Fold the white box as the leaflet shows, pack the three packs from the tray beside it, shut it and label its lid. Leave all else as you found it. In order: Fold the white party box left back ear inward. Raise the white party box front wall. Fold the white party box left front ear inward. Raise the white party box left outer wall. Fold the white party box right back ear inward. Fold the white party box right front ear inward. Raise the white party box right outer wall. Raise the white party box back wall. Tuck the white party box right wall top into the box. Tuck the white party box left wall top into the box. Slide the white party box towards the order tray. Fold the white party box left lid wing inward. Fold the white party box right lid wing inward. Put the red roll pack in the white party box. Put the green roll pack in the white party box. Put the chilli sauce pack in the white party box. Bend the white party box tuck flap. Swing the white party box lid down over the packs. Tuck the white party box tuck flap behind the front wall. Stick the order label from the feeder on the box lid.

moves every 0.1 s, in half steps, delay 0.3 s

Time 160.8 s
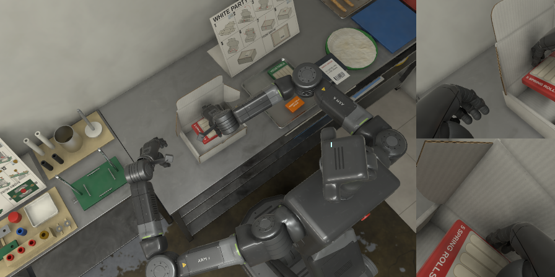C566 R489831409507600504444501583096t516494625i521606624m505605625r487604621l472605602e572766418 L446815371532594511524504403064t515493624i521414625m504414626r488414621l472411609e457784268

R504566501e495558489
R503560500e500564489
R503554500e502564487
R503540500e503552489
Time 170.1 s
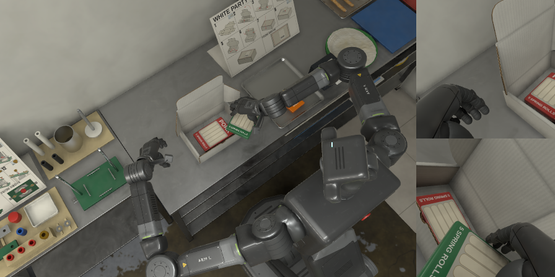C566 R519829414505600507415501552096t514495625i521605624m504606625r488604621l472607600e608771435 L446815371532594511524504403064t515493624i521414625m504414626r488414621l472411609e457784268

R400504486501540501500e382508428
R432502491501528501500
R473498498
hold
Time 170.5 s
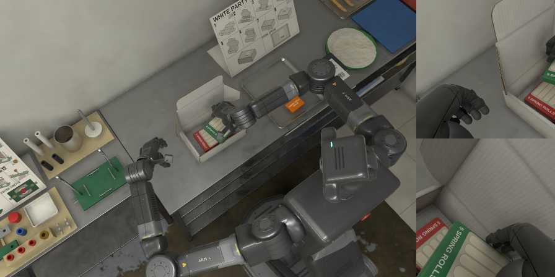C566 R498831410508600505434501575096t514495625i521605624m504606625r488604621l472607600e583775425 L446815371532594511524503403064t515493624i521414625m504414626r488414621l472411609e457784268

hold
hold
hold
hold
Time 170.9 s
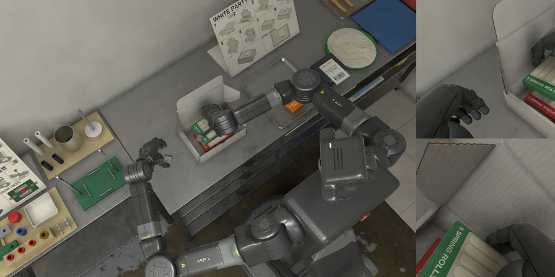C566 R489831409508600504444501583096t514495625i521605624m504606625r488604621l472607600e573775418 L446815371533594512524504403064t515493624i521414625m504414626r488414621l472411609e457784268

R500498497
R501496499
hold
hold
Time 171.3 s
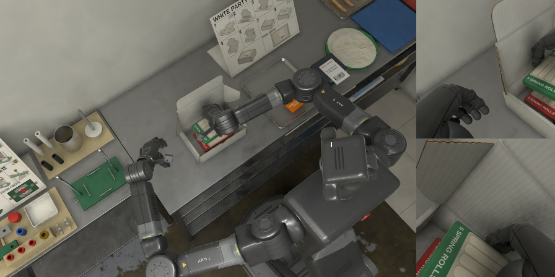C566 R489831409508600505443501582096t514495625i521605624m504606625r488604621l472607600e573775418 L446815371533594511524504403064t515493624i521414625m504414626r488414621l472411609e457784268

hold
R503528500
R503558500500502500500
R501572499
R501564499e496534487
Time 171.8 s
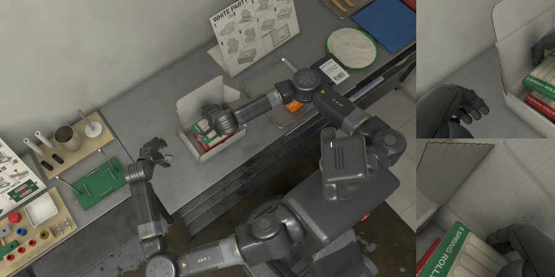C566 R489831409508600505443501582096t514495625i521605624m504606625r488604621l472607600e573775418 L446815371533594511524504403064t515493624i521414625m504414626r488414621l472411609e457784268

R501548499e496522490
R503532500e496514493
R503514500
hold
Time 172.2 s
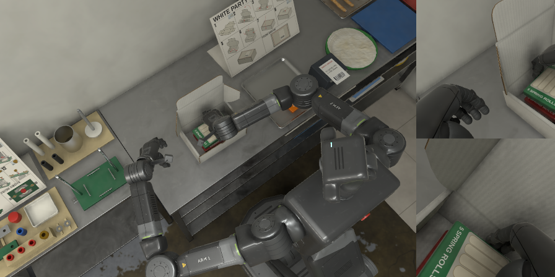C566 R489844409508600504444501583096t514495625i521605624m504606625r488604621l472607600e572782416 L446815371533594511524504403064t515493624i521414625m504414626r488414621l472411609e457784268

hold
hold
Rt500506501i500498500m500497500
Rt500501500i500501500m500500501
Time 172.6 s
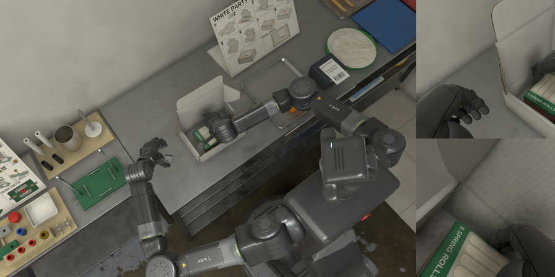C566 R489848409507600505444500583096t514494625i521605624m504606625r488604621l472607600e572784415 L446815371532594512524504403064t515493624i521414625m504414626r488414621l472411609e457784268

Rt500499500m500501500r500501500l500501499
Rt500499500i500502499m500502499r500502500l500502499
R504500499t500499500i500503499m500502499r500503500l500503498
Rt500498500i500505498m500503499r500504500l500503498
Rt500498499i500507496
Rt500497499i500503498m500501500r500502499
Rt501496498i500499500m500499500r500501499l499500500
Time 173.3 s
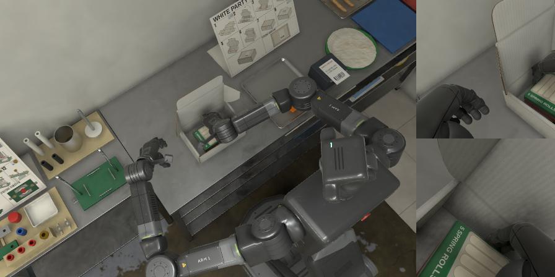C566 R489849409508600505444500583096t514492624i521606624m504608624r488606621l472610598e572784415 L446815371533594511524504403064t515493624i521414625m504414626r488414621l472411609e457784268

Rt501496499i500499500l499498502
Rl500496502
hold
R503494500i500504498l500499501
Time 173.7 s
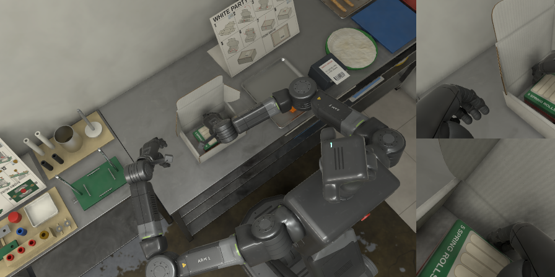C566 R489849409508600504444501583096t514489623i521608623m504609624r488609620l472610598e572784415 L446815371533594512524504403064t515493624i521414625m504414626r488414621l472411609e457784268

R503488500
R503468500
R503442500i500503499
R511424497500496500500
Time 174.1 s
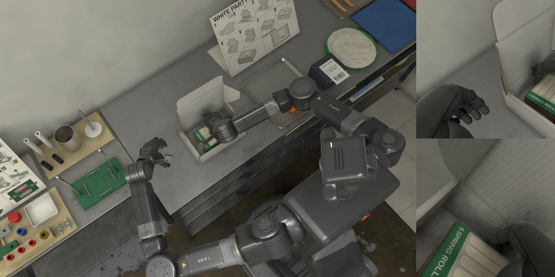C566 R489849409508600504444501583096t515486622i521605624m504608624r488609620l472607600e572784415 L446815371533594511524504403064t515493624i521414625m504414626r488414621l472411609e457784268

R525420498500490500500e524456527
R547436499499480501500e545460540
R571462504499470501500
R586484506499462501500
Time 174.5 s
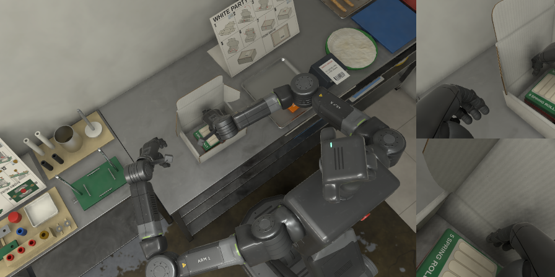C566 R489839409508600505443501582096t515486622i521607624m504608624r488609620l472607601e573779417 L446815371533594511524504403064t515493624i521414625m504414626r488414621l472411609e457784268

R590488507499460501500
R588490507499458501500
R585490510499460499500e604482535
R582494518499460499500
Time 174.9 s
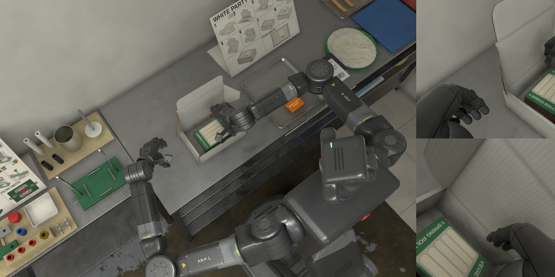C566 R504830410505600506426500567096t515486622i521608623m504608624r488609620l472607601e593774430 L446815371533594512524504403064t515493624i521414625m504414626r488414621l472411609e457784268

R577496528500460500500
R573500538500460500500
R570500543499460499500
R569502548499458499500
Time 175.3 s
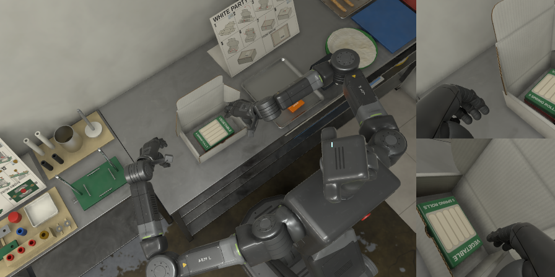C566 R519828412504600507411500546096t515486622i521608623m504608624r488609620l472607601e609771435 L446815371533594512524504403064t515493624i521414625m504414626r488414621l472411609e457784268

R570504546499458499500e593478493
R570504546500460500500
R569502542499460501500
R570504538497460500500
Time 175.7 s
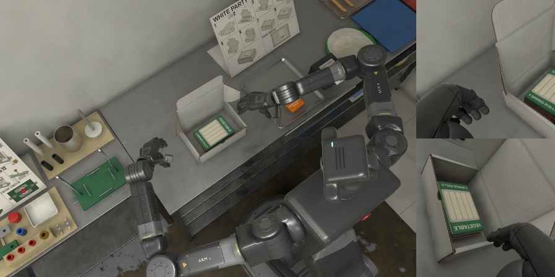C566 R535829422502600507401501515096t515486622i521608623m504608624r488609620l472607601e636768436 L446815371533594512524504403064t515493624i521414625m504414626r488414621l472411609e457784268

R572506534496460499500
R575510531497458497500
R573510529497458497500
R572510528496458499500
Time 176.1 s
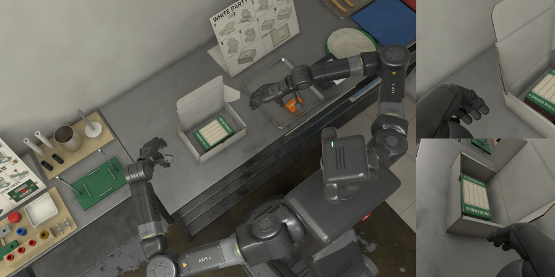C566 R547830429500600506400500491096t515486622i521608623m504608624r488609620l472607601e647766433 L446815371533594512524504403064t515493624i521414625m504414626r488414621l472411609e457784268

R572510528496458499500
R572510528496458499500
R572510528496458499500
R562530526496466499500e507506496
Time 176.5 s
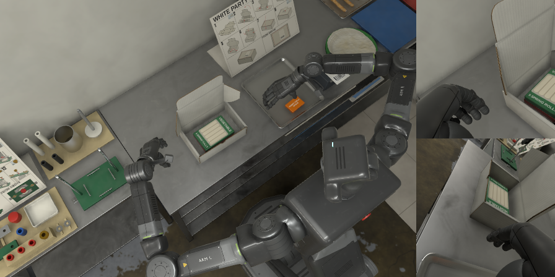C566 R562832436500600504407501463096t515486622i521608623m504608624r488609620l472607601e657769430 L446815371532594512524504403064t515493624i521414625m504414626r488414621l472411609e457784268

R552562528499480499500e503514497
R534564520e497516500
R517538509
hold
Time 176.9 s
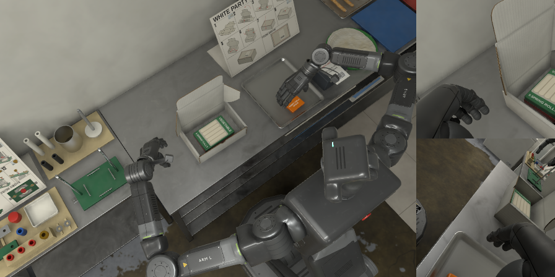C566 R576836441500600500421500439096t515486622i521608623m504608624r488609620l472607601e661771428 L446815371532594512524504403064t515493624i521414625m504414626r488414621l472411609e457784268

hold
hold
hold
R501528501t500504501i500496501m500498501r500498501l500496502
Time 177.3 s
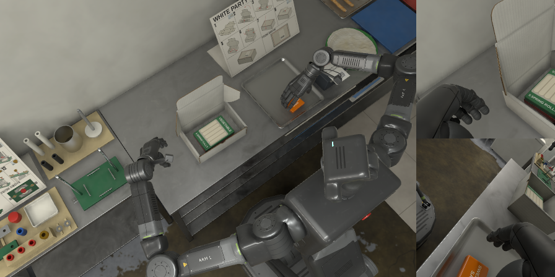C566 R580845444500600500423500436096t515486622i521608623m504608624r488609620l472606601e661773428 L446815371532594511524504403064t515493624i521414625m504414626r488414621l472411609e457784268

R501556504500502500500t500506502i500493502m500495501r500496502l500495503
R501560501i500495502r500496501
R500540500t500502501m500496501r500496501l500499500
R501520499t500503500i500498500m500496500r500495500l500499500
